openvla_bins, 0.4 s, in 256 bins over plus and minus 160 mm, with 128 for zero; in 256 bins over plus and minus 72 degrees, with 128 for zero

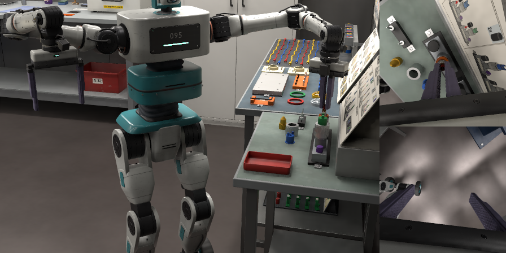R -398 -72 1611, 1 93 37, -89 17 -42, 128. L 492 -78 1921, 1 93 37, 80 22 -56, 10. Base. Camera 771, -1 -93 -37

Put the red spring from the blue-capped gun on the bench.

128 128 128 128 128 128 255 128 113 122 128 128 128 0 128 128 128
